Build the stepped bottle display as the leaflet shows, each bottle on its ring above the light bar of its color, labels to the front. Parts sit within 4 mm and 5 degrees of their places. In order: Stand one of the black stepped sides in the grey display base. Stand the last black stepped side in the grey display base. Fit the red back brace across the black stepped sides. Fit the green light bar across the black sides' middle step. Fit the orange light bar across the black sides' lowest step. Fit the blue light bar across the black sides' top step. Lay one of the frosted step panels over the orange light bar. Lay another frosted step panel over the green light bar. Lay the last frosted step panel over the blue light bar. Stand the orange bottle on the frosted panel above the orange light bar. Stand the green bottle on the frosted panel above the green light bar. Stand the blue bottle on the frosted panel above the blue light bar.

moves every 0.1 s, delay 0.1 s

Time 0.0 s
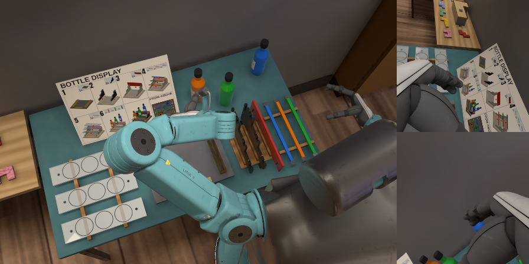C567 R610786396402511515516508598096t515488623i521606624m504606625e665800296 L488762382492557582585461535096t515512623i521394624m504394625e466688319

hold
B499503501
B497511504
B494522508
B491532511
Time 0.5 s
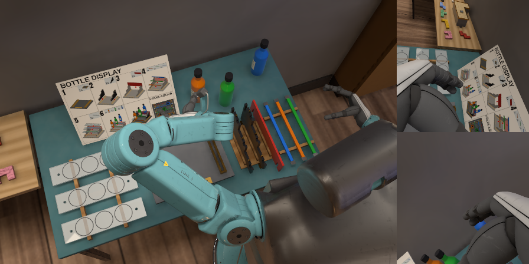C567 R607787395402511514515509599096t515488623i521606624m504606625e663800295 L485762380491557582585461536096t515512623i521394624m504394625e464688318

B488541514
B486549518
B484556520
B483560521
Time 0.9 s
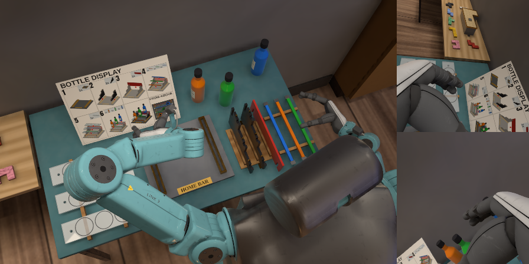C567 R584787387401511509510509599096t515488623i521606624m504606625e647800291 L462762366487557581583461540096t515512623i521394624m504394625e447688305

B482562522
B482562522
B482561522
B483557521
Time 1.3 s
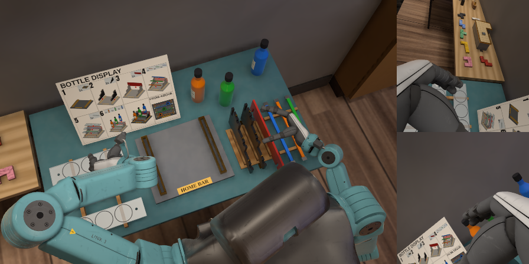C567 R547786372401511502503508600096t515488623i521606624m504606625e615800280 L428762341481557580580461546096t515512623i521394624m504394625e415688277

B485552519
B487546516
B489538513
B492528510
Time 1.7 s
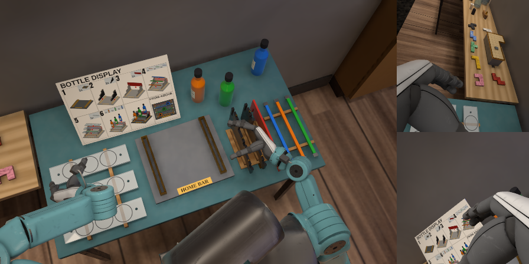C567 R526786361401511497498508600096t515488623i521606624m504606625e600800273 L408762325478557579577461550096t515512623i521394624m504394625e400688262

B495518507
hold
hold
hold
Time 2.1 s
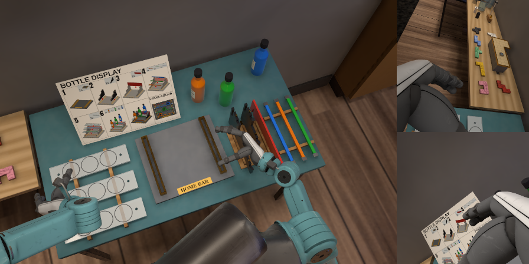C567 R518786357401511495496508600096t515488623i521606624m504606625e592800270 L401762319476557579577461551096t515512623i521394624m504394625e393688254

hold
hold
hold
hold
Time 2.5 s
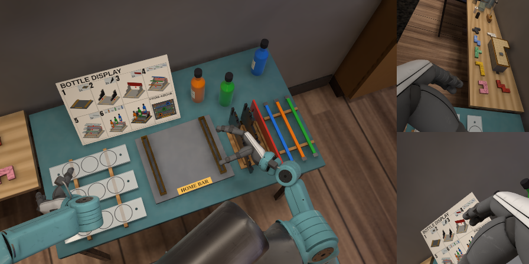C567 R519786357401511495496508600096t515488623i521606624m504606625e593800270 L402762319476557579577461551096t515512623i521394624m504394625e393688254

hold
hold
hold
hold
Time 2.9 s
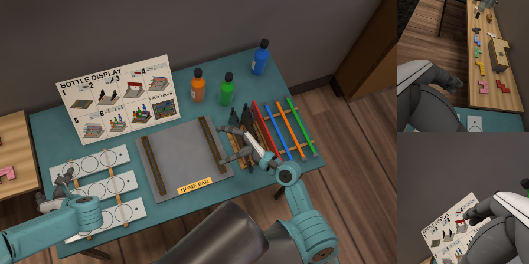C567 R519786357401511495496508600096t515488623i521606624m504606625e593800270 L402762319476557579577461551096t515512623i521394624m504394625e393688254

L501502499500500498500
L501505497499499495500
L502508494498497492500
L504511492497497488500e495504490
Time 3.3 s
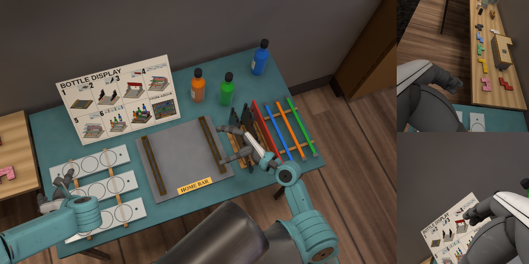C567 R519786357401511495496508600096t515488623i521606624m504606625e593800270 L402764318478559578574458552096t515512623i521394624m504394625e392688253

L507513490497496484500e494506486
L511515489497495480500e491509482
L516516489498495476500e489512479
L522514490500495472500e489515476
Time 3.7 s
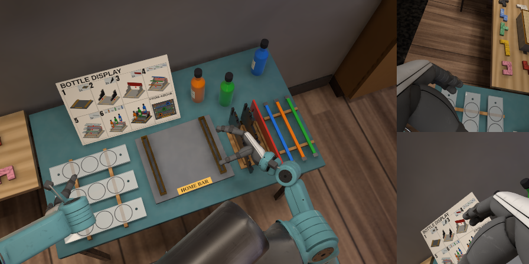C567 R519786357401511495496508600096t515488623i521606624m504606625e593800270 L407770314489566575558443558096t515512623i521394624m504394625e389691247

L529511492501494468500e488518474
L535505496503494464500e488522472
L539497502507493461500e488526470
L540486507510492458500e489531469
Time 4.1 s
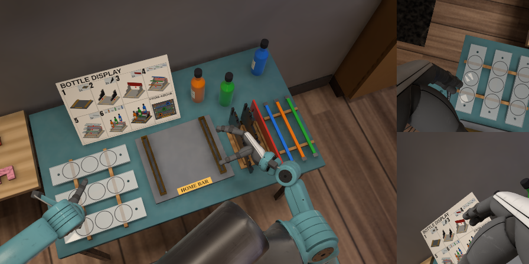C567 R519786357401511495496508600096t515488623i521606624m504606625e593800270 L423773312517559579512419558096t515512623i521394624m504394625e384701234

L540473513513491455500e490535469
L535460519517490452500e492540470
L525447523520487451500e494545471
L511436524522484450500e498549474
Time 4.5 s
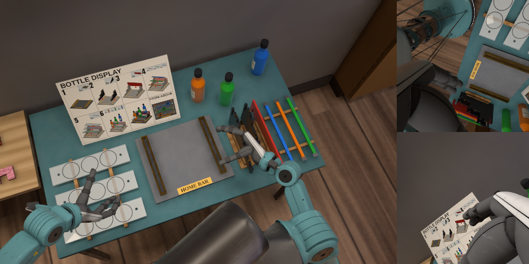C567 R519786357401511495496508600096t515488623i521606624m504606625e593800270 L437759319532526591456419539096t515512623i521394624m504394625e381712224

L493430523522481448500
L473430521522478447500
L454436517520475447500
L439449512517473447500
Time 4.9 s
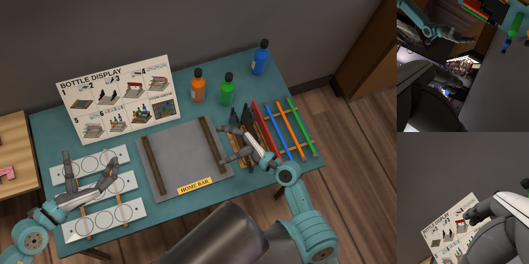C567 R519786357401511495496508600096t515488623i521606624m504606625e593800270 L427725329497476597403478491096t515512623i521394624m504394625e382739214

L429468507512473447500e515559498
L425492504506474447500e519560503
L429515502500475448500e522559509
L444527499496477457500e521549512
